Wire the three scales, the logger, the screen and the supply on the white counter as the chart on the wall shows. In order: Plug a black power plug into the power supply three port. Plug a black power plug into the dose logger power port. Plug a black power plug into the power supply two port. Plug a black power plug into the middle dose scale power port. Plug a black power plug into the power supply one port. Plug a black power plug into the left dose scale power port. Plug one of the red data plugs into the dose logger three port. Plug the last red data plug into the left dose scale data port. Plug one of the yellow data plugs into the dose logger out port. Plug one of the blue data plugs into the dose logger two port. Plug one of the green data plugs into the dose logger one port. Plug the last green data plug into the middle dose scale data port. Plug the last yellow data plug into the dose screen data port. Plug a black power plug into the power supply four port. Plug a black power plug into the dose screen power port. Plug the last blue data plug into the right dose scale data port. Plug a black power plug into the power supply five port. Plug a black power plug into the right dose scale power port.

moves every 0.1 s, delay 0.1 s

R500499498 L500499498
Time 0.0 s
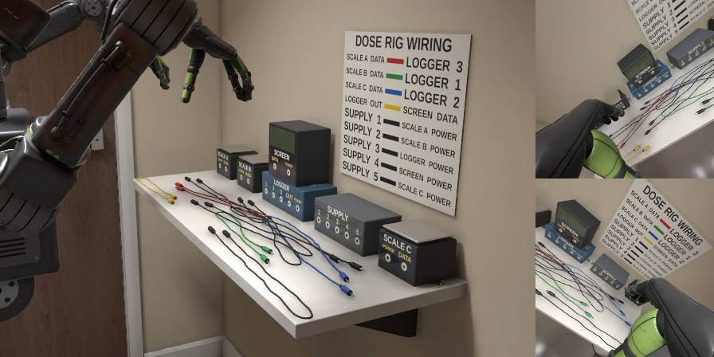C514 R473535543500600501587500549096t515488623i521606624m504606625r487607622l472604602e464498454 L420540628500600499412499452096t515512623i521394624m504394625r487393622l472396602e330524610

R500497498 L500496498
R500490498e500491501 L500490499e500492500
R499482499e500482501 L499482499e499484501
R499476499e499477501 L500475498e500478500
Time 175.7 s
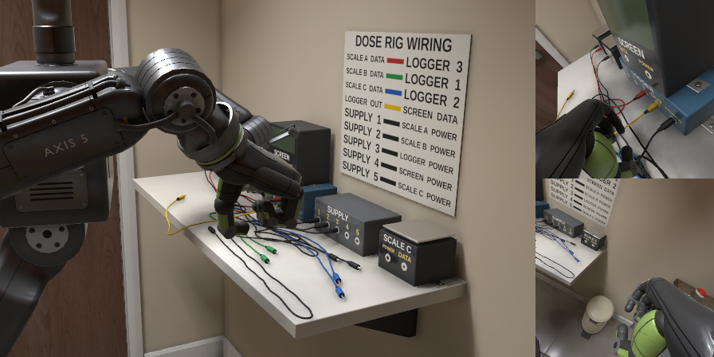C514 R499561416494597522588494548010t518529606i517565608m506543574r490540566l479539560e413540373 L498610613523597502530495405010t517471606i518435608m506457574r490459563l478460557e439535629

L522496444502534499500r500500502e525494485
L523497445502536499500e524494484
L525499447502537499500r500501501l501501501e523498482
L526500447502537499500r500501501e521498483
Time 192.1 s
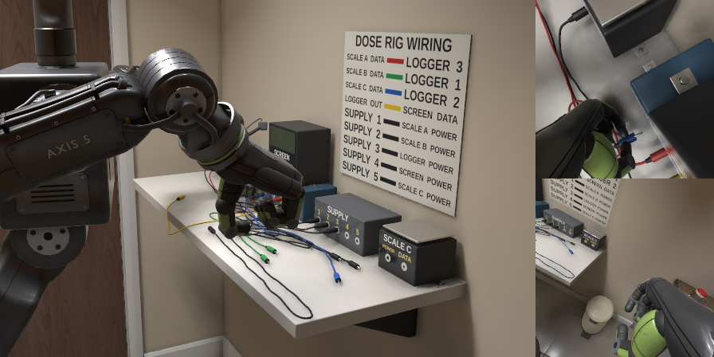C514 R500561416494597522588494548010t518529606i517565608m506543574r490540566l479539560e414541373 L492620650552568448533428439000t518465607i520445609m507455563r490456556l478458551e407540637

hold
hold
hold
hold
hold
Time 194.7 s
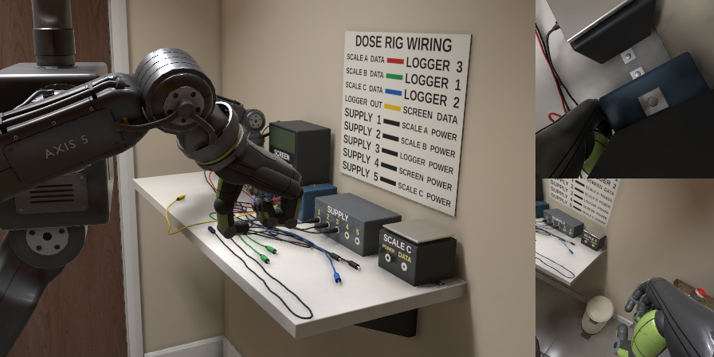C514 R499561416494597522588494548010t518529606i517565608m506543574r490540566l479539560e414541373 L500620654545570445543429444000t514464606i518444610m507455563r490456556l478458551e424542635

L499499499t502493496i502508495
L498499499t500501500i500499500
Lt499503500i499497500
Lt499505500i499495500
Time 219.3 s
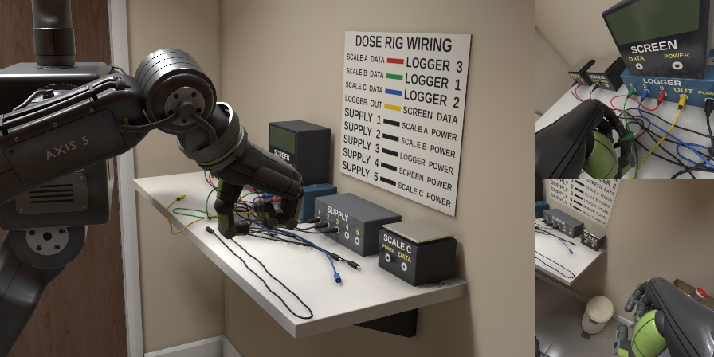C514 R499561416494597522588494548010t518529606i517565608m506543574r490540566l479539560e414542373 L473608633522598503486506401000t518463606i518444608m507455563r490458556l478458551e393541636

L478502559501473501500
L481504559501475501500
L483506561501477500500
L486509560501480500500t502478485i506524480r500499500
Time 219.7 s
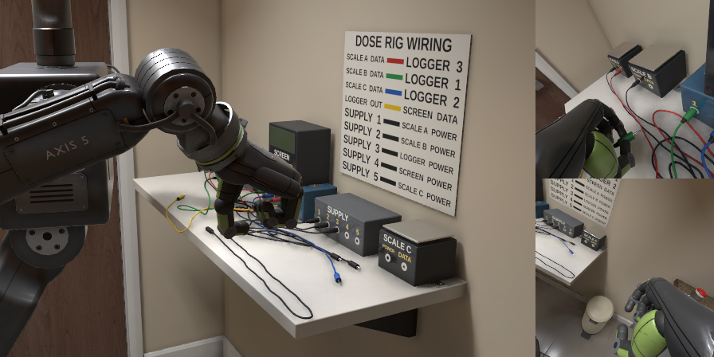C514 R499561416494597522588494548010t518529606i517565608m506543574r490540566l479539560e414542373 L463610659518598511525507403000t518463605i518444608m507455563r490458556l478458551e389540636

L491511557501482500500
L501513544501488500500
L509515528500494501500e525502503
L509510512500498501500e519500502
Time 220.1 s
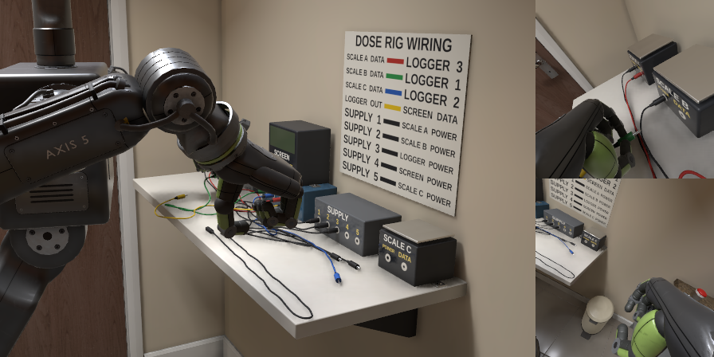C514 R499561416495597522588494548010t518529606i517565608m506543574r490540566l479539560e414542373 L460615681515598516546507412000t518463605i518444608m507455563r490457556l478458551e394541637

L505502503e507498502
hold
L500498499
hold
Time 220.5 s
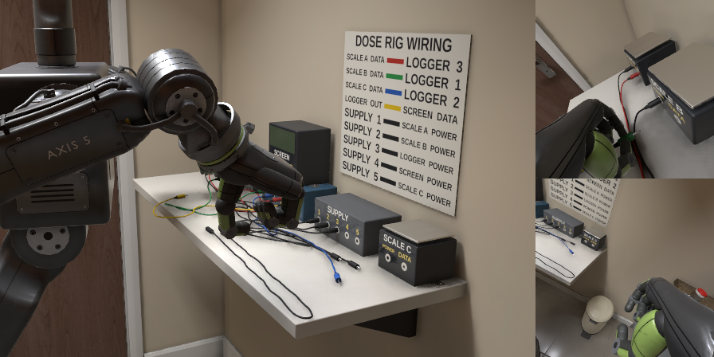C514 R500561416494597522588494548010t518529606i517565608m506543574r490540566l479539560e414542373 L462617683515598516547507412000t518463605i518444608m507455563r490457556l478458551e399541637

L501500500
L509501504500502500500
L517503507500503500500
L521504509500504501500
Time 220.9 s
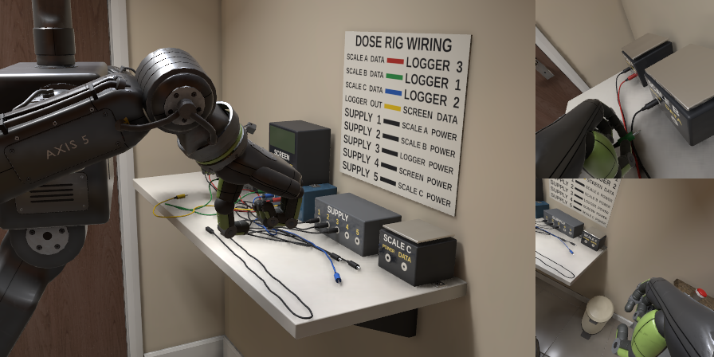C514 R499561416494597522588494548010t518529606i517565608m506543574r490540566l479539560e414542373 L464617684515598516546507411000t518463605i518444608m507455563r490457556l478458551e400541637

L521504509500503501500
L518505508500502500500
L513506506
L509504505
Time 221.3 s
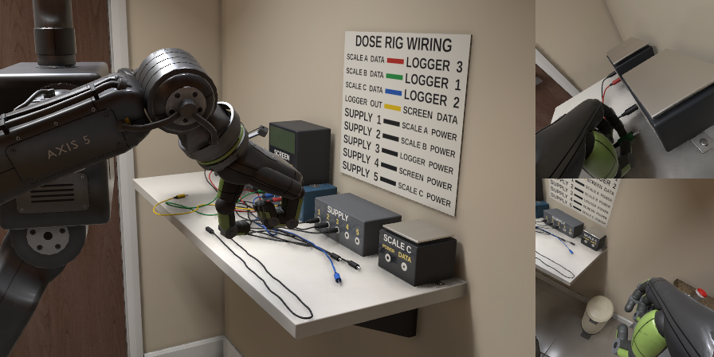C514 R500561416494597522588494548010t518529606i517565608m506543574r490540566l479539560e414542373 L472620688515598515542507410000t518463606i518444608m507455563r490457556l478458551e409542637

L507502503
L506500503
L505499503
L503499502
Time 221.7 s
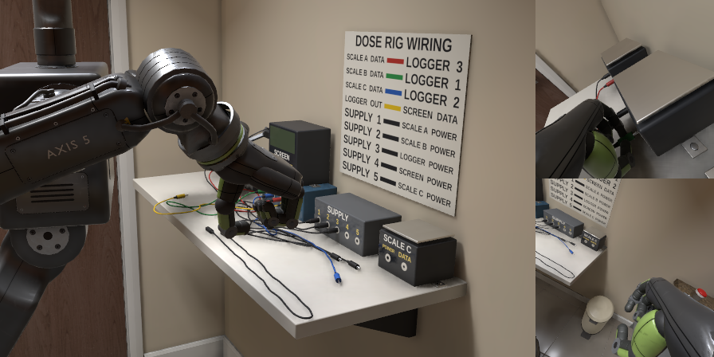C514 R500561416494597522588494548010t518529606i517565608m506543574r490540566l479539560e414542373 L476621690515598515542507410000t518463606i518444608m507455563r490457556l478458551e414544636

Lt502478486i506524479
hold
hold
L504498500500497500500
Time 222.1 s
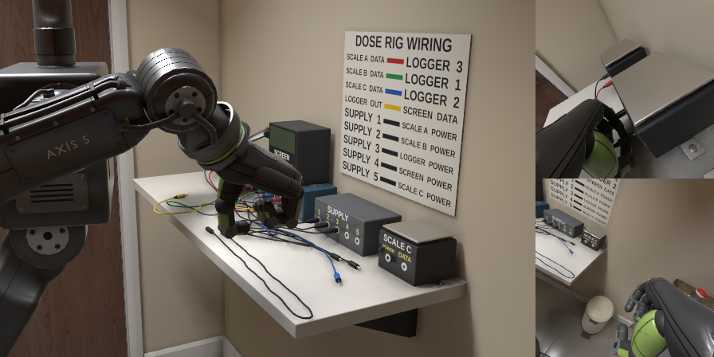C514 R499561416494597522588494548010t518529606i517565608m506543574r490540566l479539560e414542373 L476621691515598515542507410000t518463606i518444608m507455563r490457556l478458551e415544636

L508499501500494500500
L510499502501492499500
L511499502501492499500
L513499503500492499500
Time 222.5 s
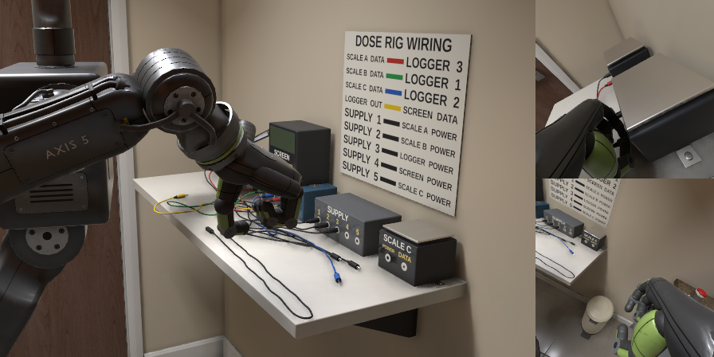C514 R499561416494597522588494548010t518529606i517565608m506543574r490540566l479539560e414542373 L478621691514598517551508414000t517463606i519444608m507455563r490457556l478458551e419545635

L514499503500493499500
L512499502
hold
L506498500500505500500
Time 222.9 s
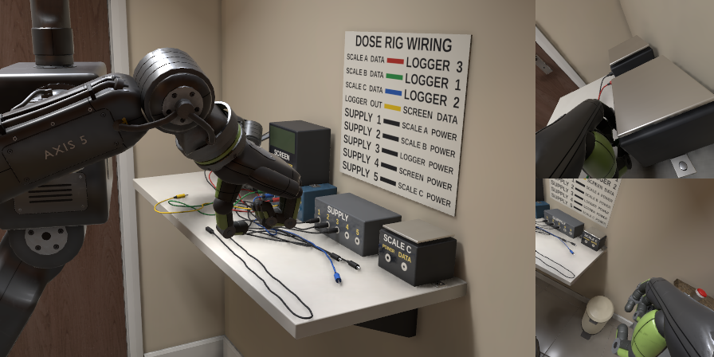C514 R499561416495597522588494548010t518529606i517565608m506543574r490540566l479539560e414542373 L479621692512598518558508419000t513463606i518444609m507455563r490457556l478458551e425546634

L503498499499509500500t508477483i506524480
L502498499499507500500
hold
hold
